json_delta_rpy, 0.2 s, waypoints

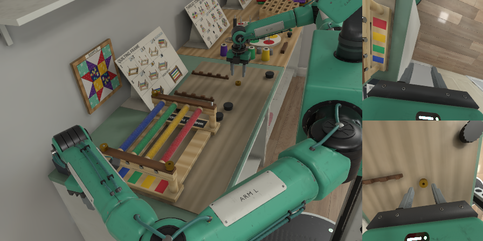R 465 -566 890, 1 -1 -100, -100 7 -1, 48. L 642 400 1012, 0 0 -100, -5 100 0, 47. Base. Camera 159 780 1677, 35 -71 -61, -92 -37 -10

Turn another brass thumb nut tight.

{"right": {"position": {"x": -1.5, "y": 3.4, "z": -18.2}, "rotation": {"roll": -0.2, "pitch": 0.1, "yaw": -0.1}}, "left": {"position": {"x": -3.6, "y": -5.7, "z": 0.1}, "rotation": {"roll": 0.0, "pitch": 0.0, "yaw": 18.1}, "grip": 0.44}, "base": {"forward": 0.3, "left": 0.8, "turn_left": 0.0}}
